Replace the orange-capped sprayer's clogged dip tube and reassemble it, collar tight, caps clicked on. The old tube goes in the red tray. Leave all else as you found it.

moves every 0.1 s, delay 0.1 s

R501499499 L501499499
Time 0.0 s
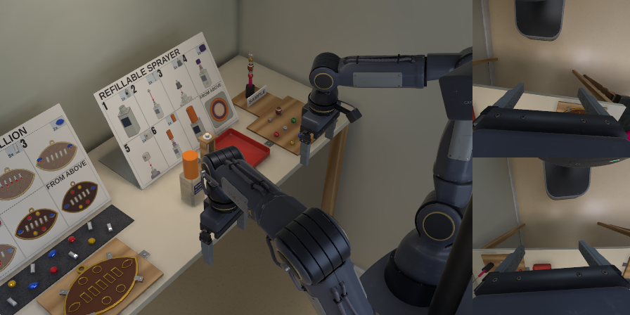C542 R551751531500600500440500420110e625678511 L494759463500600500441500419110e529678396

B505499504
B517498513
B533496524
B545495532
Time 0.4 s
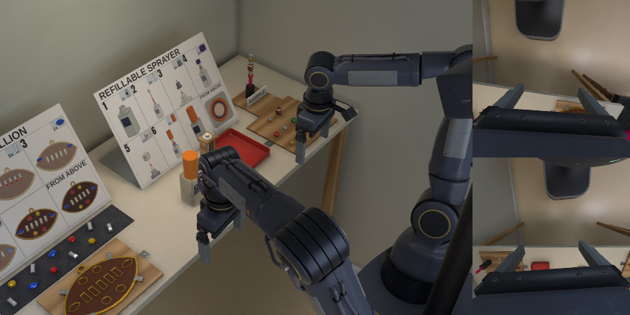C542 R546750533500600500443500418110e622678513 L491758463500600500443500418110e528678397

B551494536
B548494535
B541495530
B525497519
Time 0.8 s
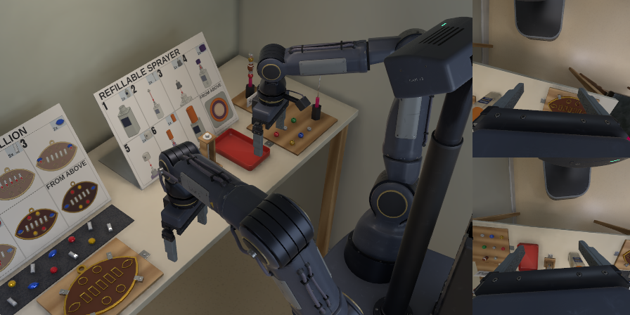C542 R516751542500600500452500412110e593678532 L470759466501600500453500412110e514678404

B510499508
hold
hold
hold
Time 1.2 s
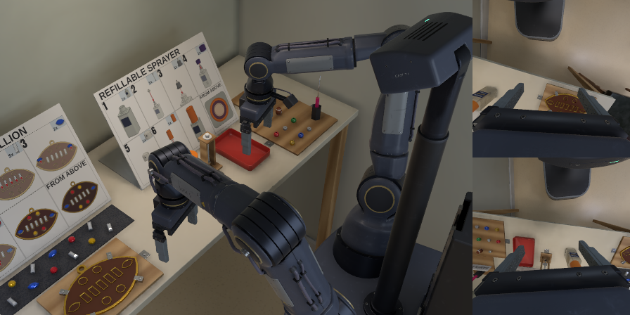C542 R514750541500600500453500412110e591678533 L469758465500600500454500411110e513678404

L498501501
R500500500
hold
hold
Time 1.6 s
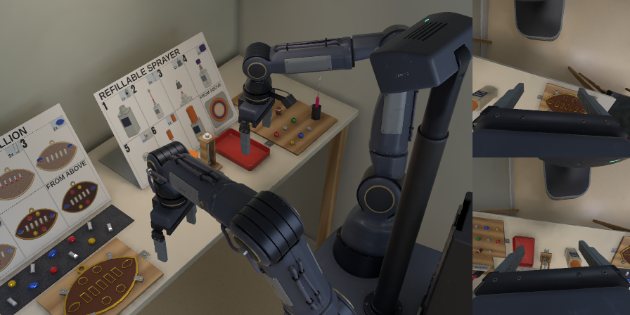C542 R513750542500600500453500412110e590678533 L468759466500600500454500411110e513678405

hold
R490501499500505500460 L499504510501495493480
R479502499500511500500 L497509522503489485500
R469503499500515500500 L494513532504484479500
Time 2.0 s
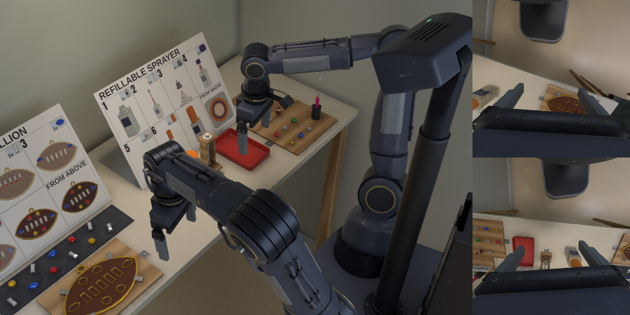C542 R509751542500600500447500415110e586679534 L467760470511599502461506408106e507680410

R466503499500517500500 L494515538505481475500
R465503498500518500500 L494515541506480473500
R464502498500518501500 L493515543506480472500
R465502498501518501500 L492515545506481474500
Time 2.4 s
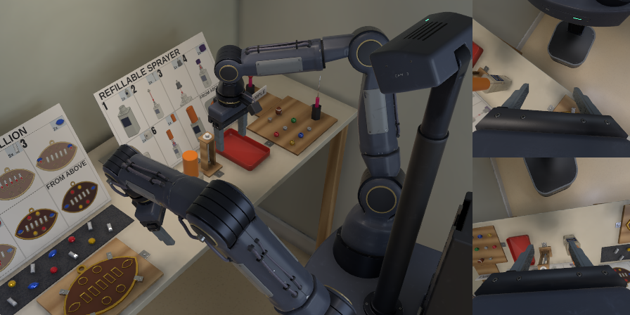C542 R493752541500600499426500432070e571681536 L464767488546587517495522403090e490691424

R465503499501518501500 L492516547506481475500
R464503499500518500500 L492516548506481474500
R465503499500517500500 L493517549506480473500
R471503499500515501500 L496517545506479472500
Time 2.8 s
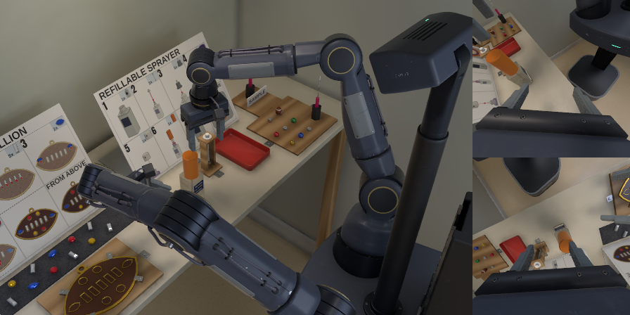C542 R477754541501600500411501455070e555686536 L460775509567562540532524408090e475710435

R479501498500511501500 L499515540506479473500
R489500499500506501500 L502513536506479473500
L504513532506479473500
L506511524505482476500
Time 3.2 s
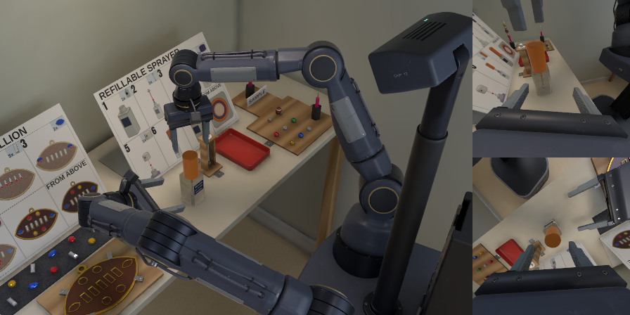C542 R471755541500600500407500464070e550689535 L460781525570529565565511425090e467726436

L507508517504485481500
R501499499 L505505509502491489500
L502501502501497496500
L501499500
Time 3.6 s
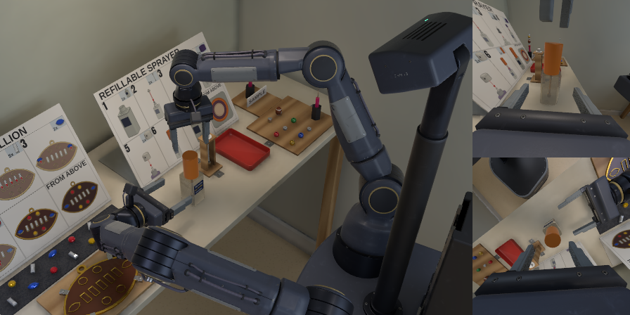C542 R471755541500600500407500464070e550689535 L461784529564514575576500435090e464731434

hold
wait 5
R502499499 L502499499
L502498499
hold
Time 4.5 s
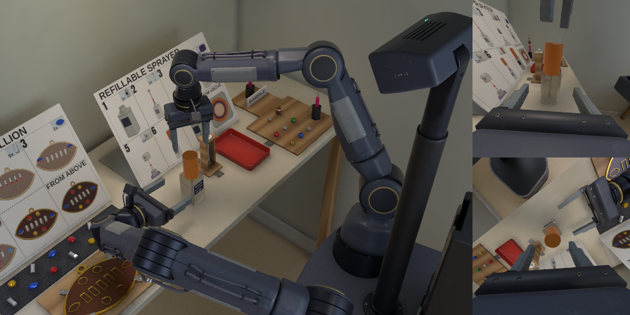C542 R471755541500600500407500464070e550689535 L462784529564514575576500435090e464731434

hold
R501499500
R501500500500500500490 L502500501500500500485
R499509499 L508502508
R498519498 L515503516
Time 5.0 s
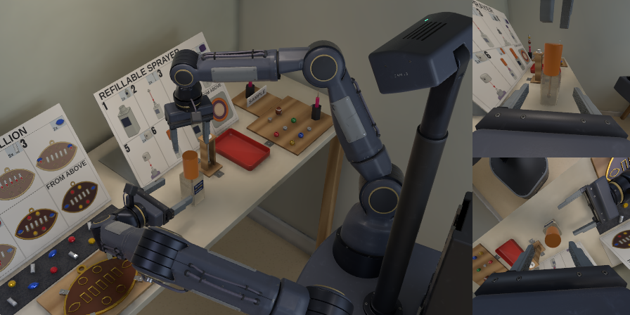C542 R472754541500600500407500464070e550689535 L462784529564514575576500435090e464731434

R499526499 L521505524
R500527500 L523506527
R501525500 L521505524
R501520499 L515503517
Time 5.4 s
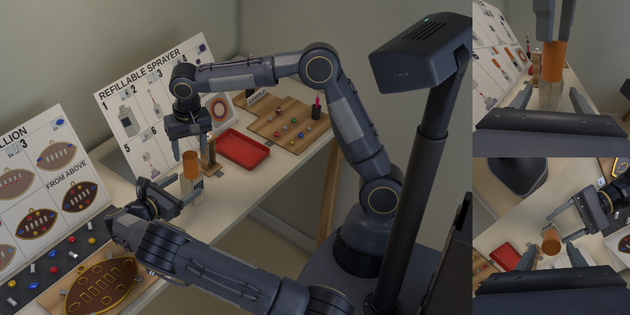C542 R471765540500600500407500464060e548690535 L470786539565514575576500435075e465732440

R501510499501500500500 L508501508
hold
hold
L500499499500500500460
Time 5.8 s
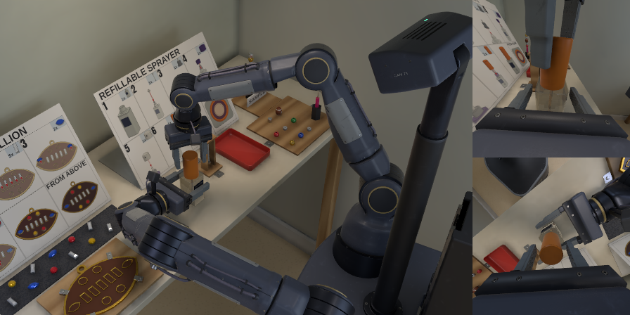C542 R471770540500600501407500464060e547691536 L474787544564514575576500435075e466733443

L500499500500500500460
L501499500500500500460
hold
L501499499
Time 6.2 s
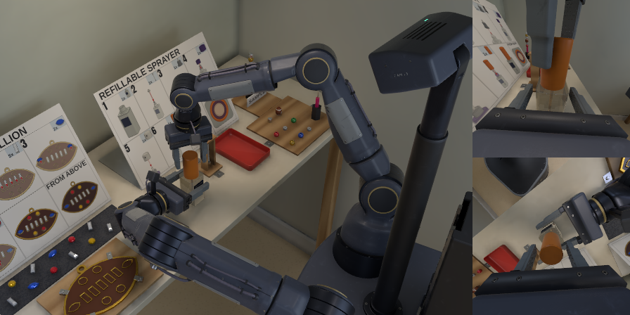C542 R471770540500600501407500464060e547691536 L474787544564514575576500435059e466733443

L501499499500500501460
L501499499500500501490
L501499499500500500490
L500499499500500500490
hold
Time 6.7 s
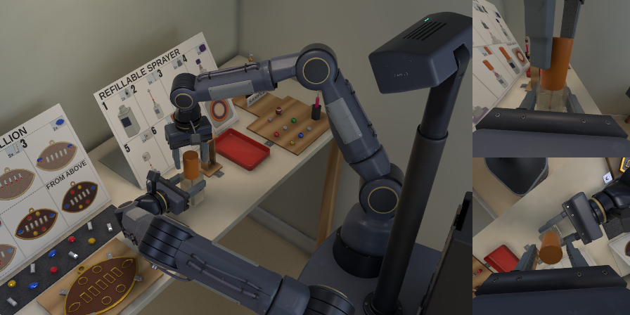C542 R471770540500600501407500464060e547691536 L474787544564514575576500435049e466733443

hold
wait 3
R501499499500500500460
R501499499500500500460
R501499499500500500460
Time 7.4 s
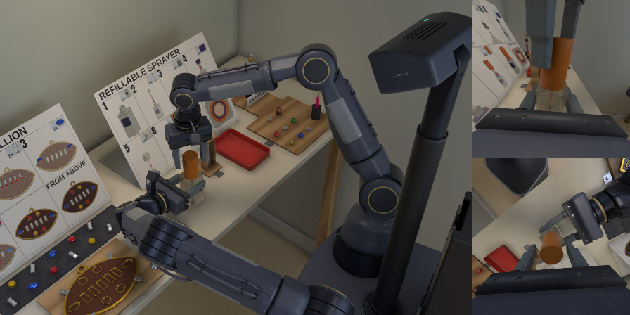C542 R471770540500600500407500464050e547691536 L473787544564514575576500435049e466733443

R501500499500500500460
R501500500500500500490
R501500500500500500490
R501497500500500500490
R501491499
R501482499500504500500
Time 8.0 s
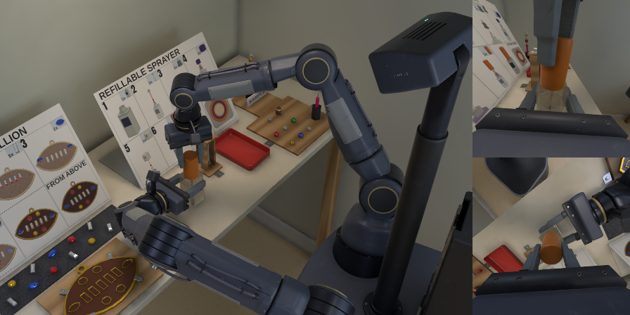C542 R471770540500600500407500464040e547691536 L474786544564514575576500435049e466733443

R501473499500510500500
R501469499500514500500
R501466499500516500500
R506469498500518500500
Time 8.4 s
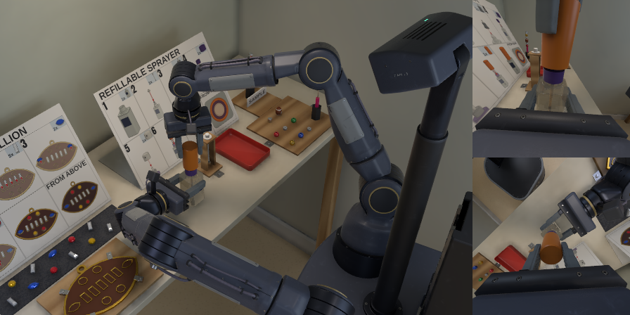C542 R471758540500600500402500479040e549689533 L473787544564514575576500435049e466733443

R515478496500518500500
R525488493500518500500
R533494491500518500500
R534500490500518500500
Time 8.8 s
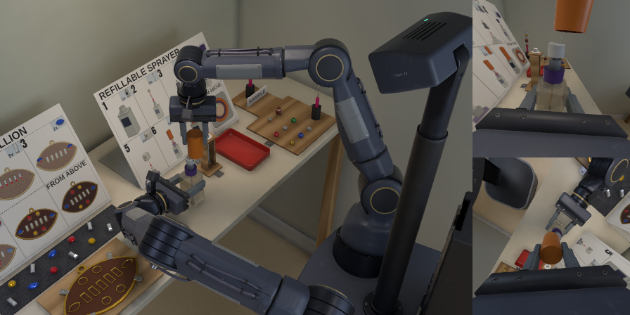C542 R478750538500600500400500507040e558683531 L473787544564514575576500435049e466733443

R530505491500518500500
R525510493500519500500
R522514494500519500500
R518519494500518500500
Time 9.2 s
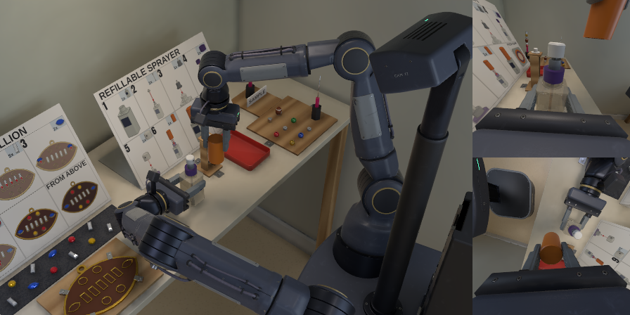C542 R490753535500600500406500534040e568679529 L473787544564514575576500435049e466733443

R515524495500518500500
R511530497500519500500
R506535498500519500500e492503503
R503538498500518500500
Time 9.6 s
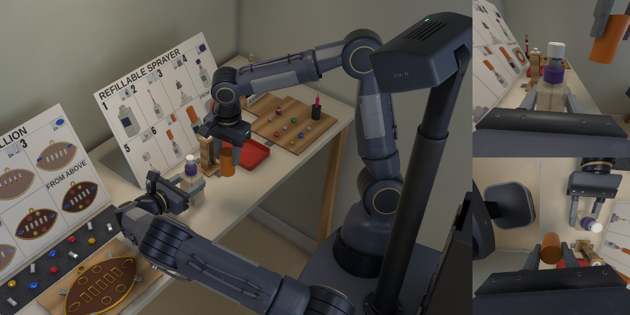C542 R496765534500600500419500559040e569679529 L474787544564514575576500435049e466733443

R502539499500518500500
R501537499500518500500
R501537499500517500500
R501533499500513501500
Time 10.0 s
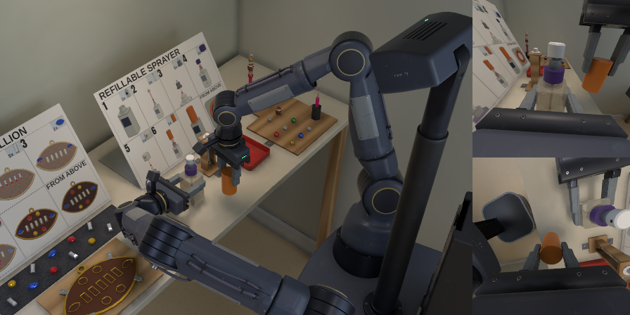C542 R496780533501600500435500576040e563681530 L473787544564514575576500435049e466733443

R501527500
R501518500
R501512500
R501507499
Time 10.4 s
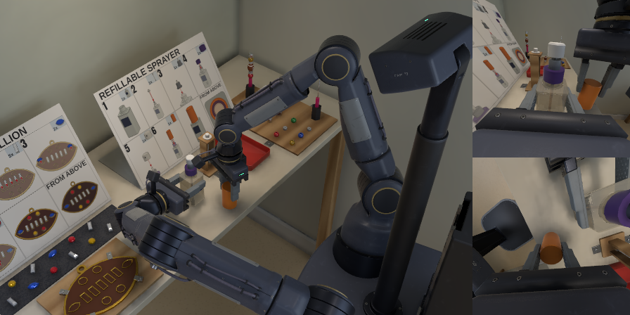C542 R496793533500600500445500583040e556684530 L473787544564514575576500435049e466733443

hold
hold
R501500499500500500518
hold
hold
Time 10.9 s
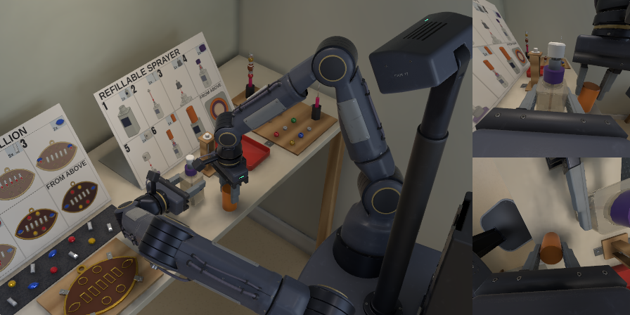C542 R496794533500600500445500583040e555684530 L473787544564514575576500435049e466733443

hold
hold
hold
R501497500
R501488500
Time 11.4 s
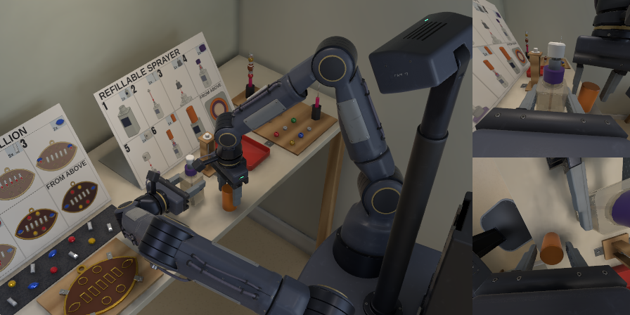C542 R496794533500600500445500583058e556684530 L473787544564514575576500435049e466733443

R500476499500502500500
R500462499500509500500
R500454500500515500500
R499450500500518500500
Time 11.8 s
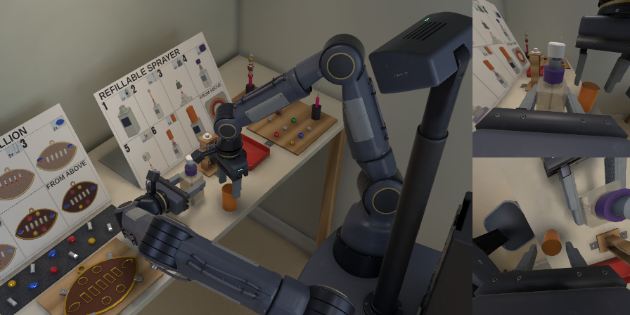C542 R496785533500600500449500586058e561681529 L473787544564514575576500435049e466733443

R497452500500519500500
R491457502500519500500
R485466504500519499500
R476477506500519499500
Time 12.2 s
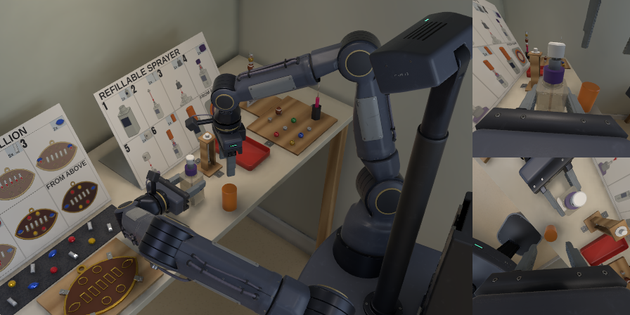C542 R493762534500600500479500598058e566678525 L474787544564514575576500435049e466733443

R470487507500519500500
R462495510500519500500
R459503511500518500486e453517483
R467515508500518500500e454516468
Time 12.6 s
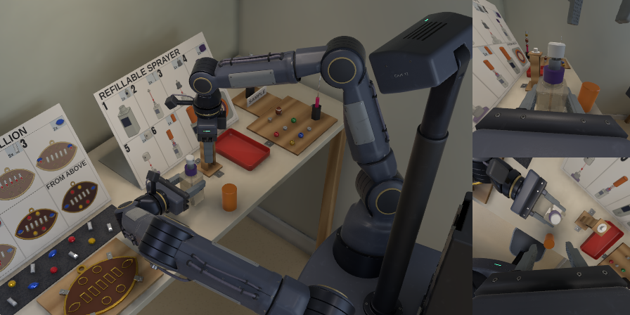C542 R481757537500600499504501600058e556682524 L474787544564514575576500435049e466733443

R480522504501517500500e462515460
R492529502501516501500e470515462
R498532500501514501500e476515467
R501530500500512500500e479514474
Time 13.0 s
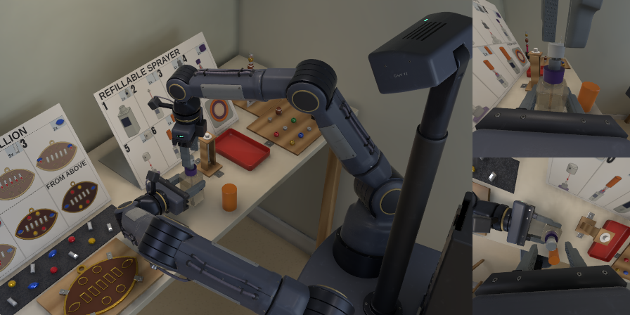C542 R471768540500600500531500595044e538690506 L473787544564514575576500435049e466733443

R501523500500509500500e483513482
R501514500500506500500e490508490 L501500500
Re496504497
hold
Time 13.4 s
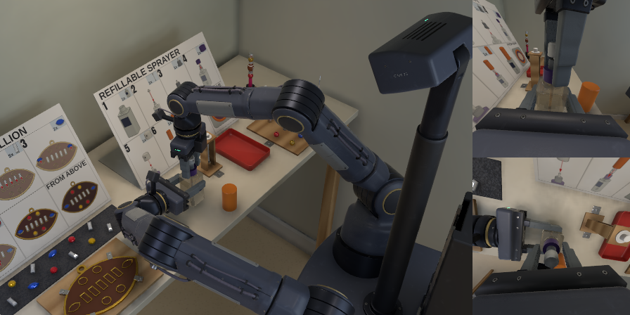C542 R470777540500600500542500591044e533693501 L473787544564514575576500435049e466733443

hold
hold
R501499500500499500460
R501499500500500500460
R501499500500500501460
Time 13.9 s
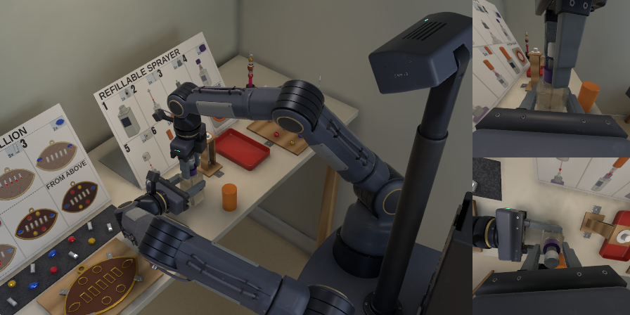C542 R470777540501600500542500591044e533693501 L473787544564514575576500435049e466733443

hold
R501499499500500500468
hold
R501499499500488500500e497503497
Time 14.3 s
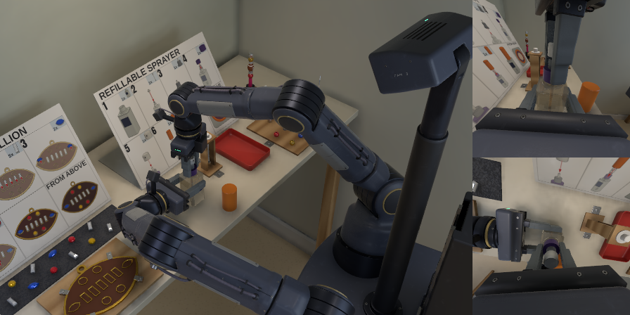C542 R470777540500600500542500591031e534693501 L473787544564514575576500435049e466733443

R502499500500466500500
R502499499500450500500
R502499500500445500500
R501499500499444500500
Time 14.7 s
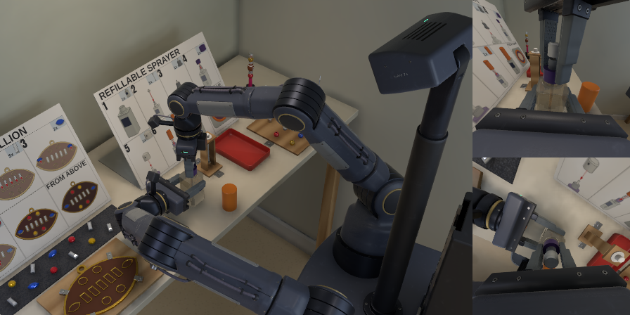C542 R471777540500600500490500600031e536691504 L474787544564514575576500435049e466733443

R501499500499444500500
R501499499499445500500
R501499499499446500500
R501499499499445500500
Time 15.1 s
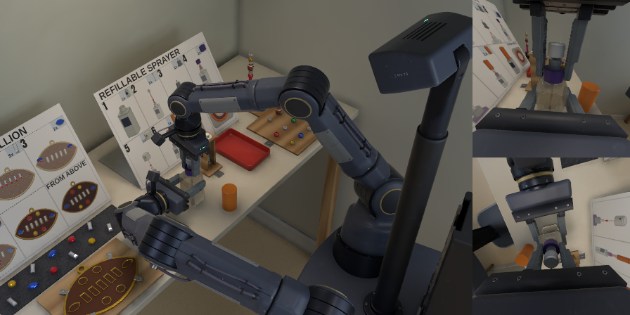C542 R470776540500600500420500560031e538690512 L474787544564514575576500435049e466733443

R501499499499445500500
R502499499499445500500
R502499499499445500500
R502499499499445499500
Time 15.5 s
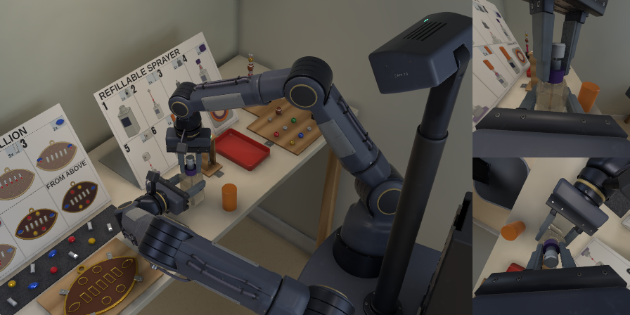C542 R470776540500600501402500482031e541689519 L474787544564514575576500435049e466733443

R501499499499445499500
R501499499499446499500
R501499499499445499500
R502499499500444500500
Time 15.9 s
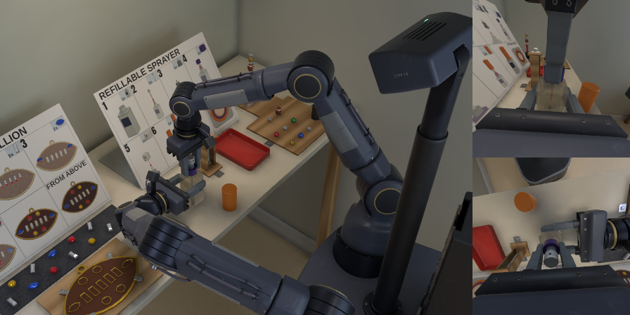C542 R470776540500600500446500416031e543690525 L474787544564514575576499435049e466733443

R502499499500444500500
R502498499500445499500
R501499499500444499500
R501499499500445499500
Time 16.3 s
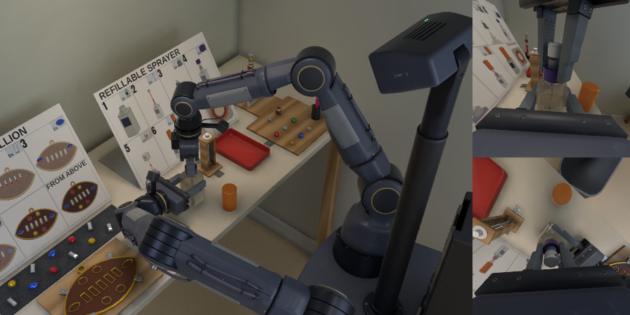C542 R470776540499600500526500403031e545691532 L474787544564514575576500435049e466733443

R501499499500445499500
R502498500500444499500
R502499500500444499500
R501499500500446500500
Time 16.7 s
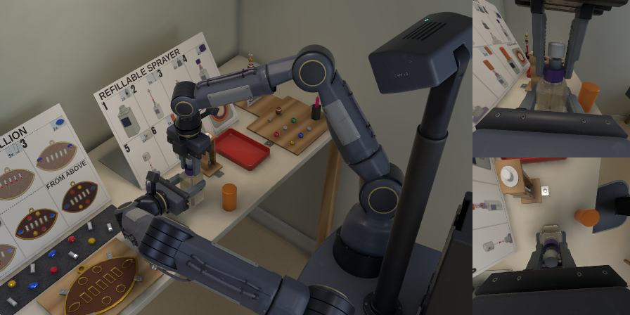C542 R470776540500600500589500454031e546693537 L474787544564514575576500435049e466733443

R501499499500446500500
R501498499500446500500
R501498499500444500500
R501498499500444500500
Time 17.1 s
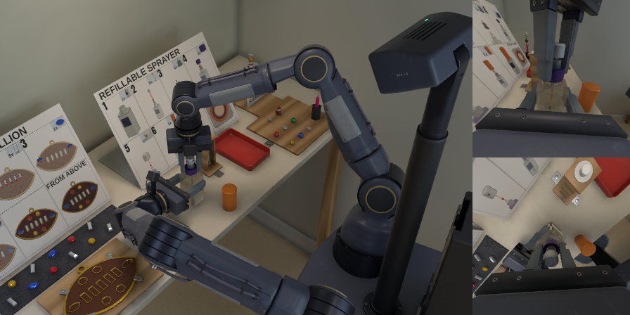C542 R470776540500600500594500533031e546695542 L474787544564514575576500435049e466733443

R501499499500445500500
R501499499500445500500
R501499499500445500500
R501498499500457500510
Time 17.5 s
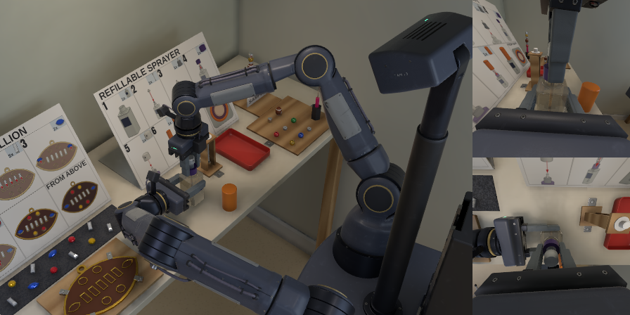C542 R470776540500600500549500587031e547698546 L473787544564514575576500435049e466733443

R501498499500479500500
hold
hold
hold
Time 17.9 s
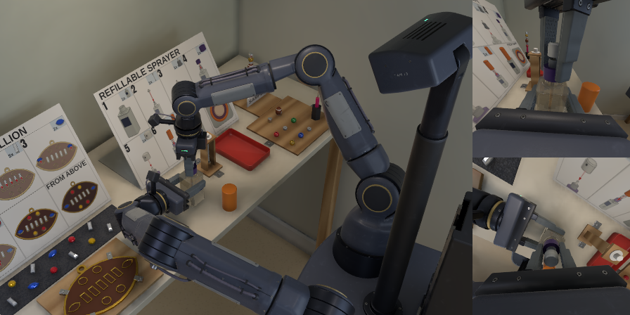C542 R470776540500600500512500599035e547699548 L473787544564514575576500435049e466733443

R501499500
R501500500500513500500
R501500500500535500500
R501499499500551500500
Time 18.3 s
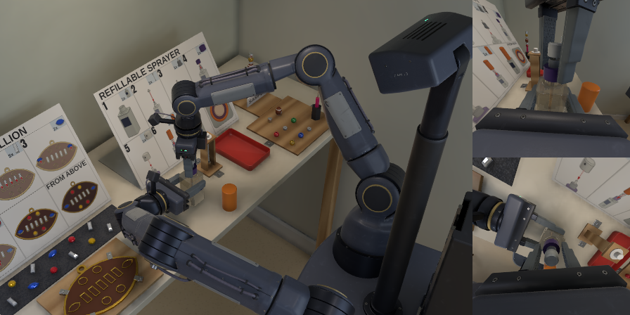C542 R471776540500600500526500597041e547698547 L473787544564514575576500435049e466733443

R501499499500555500500
R501500499500556500500
R501500499500556500500
R501499499500557500500
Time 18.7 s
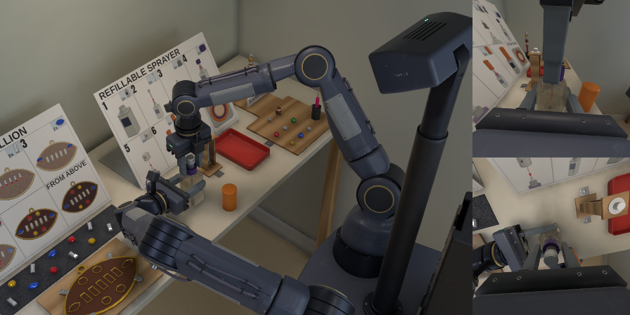C542 R471776540500600500582500557041e546696543 L473787544564514575576500435049e466733443

R501499500500556499500
R501499500500557499500
R501499499501557500500
R501499499501555500500
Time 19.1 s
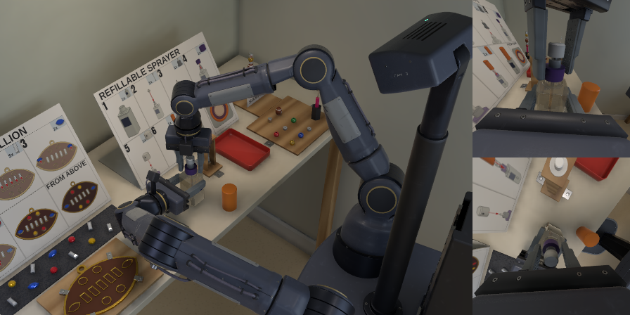C542 R471776540500600499594500466041e545693537 L474787544564514575576500435049e466733443

R501499499500557500500
R501499500500557500500e495496485
R501499500500556500500
R500500499500556500500
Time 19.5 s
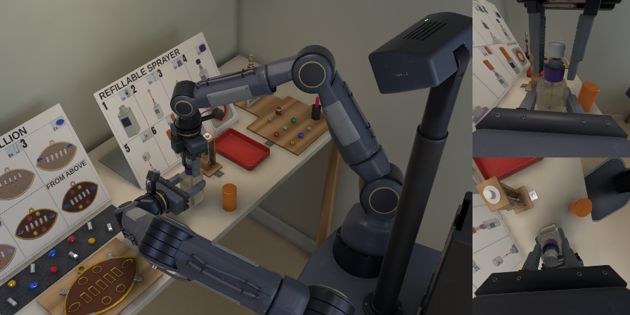C542 R471776540500600500537500407041e544690531 L474787544564514575576500435049e466733443

R501500499500555500500
R501499499500555500500
R501499500500556500500
R501499500500556500500
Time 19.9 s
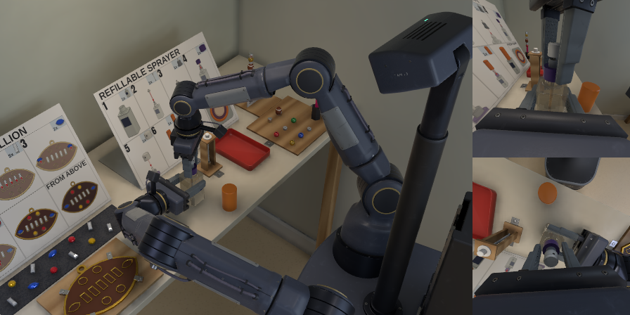C542 R471776540500600500456500410041e543689525 L474787544564514575576500435049e466733443

R501500499500556500500
R501500499500556500500
R501499499500556500500
R501499500500556500500
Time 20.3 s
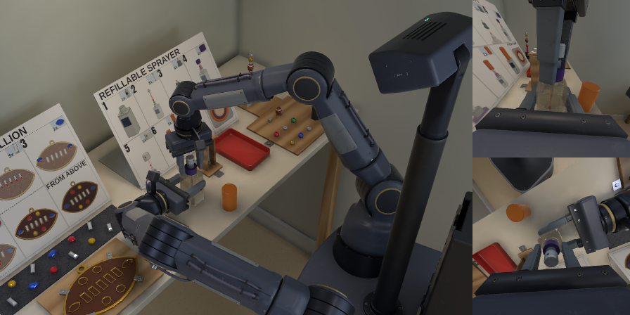C542 R471776540500600500404500472041e541689519 L474787544564514575576500435049e466733443

R501499500500556500500
R501500499500555500500
R501499499500556500500
R501499500500555500500
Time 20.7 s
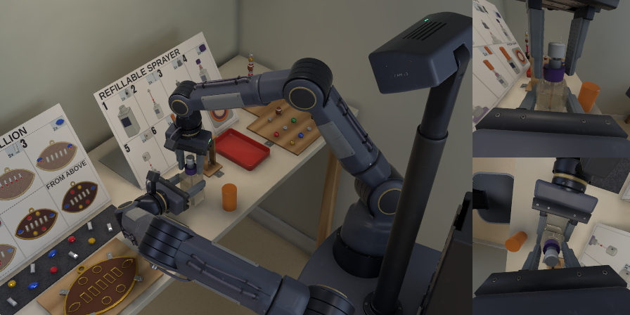C542 R471776540500600500415500553041e539689512 L474787544564514575576500435049e466733443

R501499500500557500500e490506480
R501500499500556499500
R501500499500556499500
R501499500501544500500
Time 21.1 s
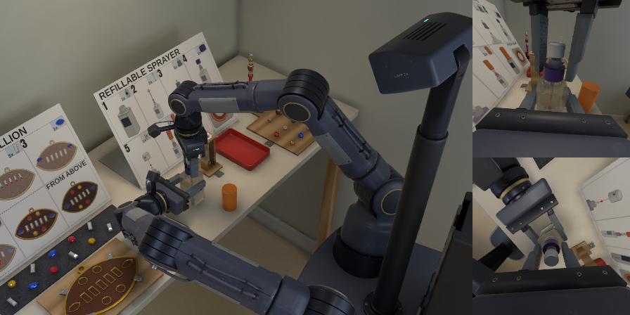C542 R470776540500600499482501598041e535691504 L474787544564514575576500435049e466733443

R501499500501522500500
hold
hold
R501499499500499500460
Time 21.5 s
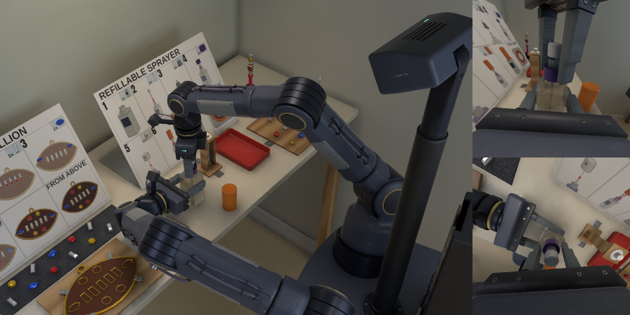C542 R470776540500600500512500599041e535692502 L474787544564514575576500435049e466733443

hold
hold
hold
hold
hold
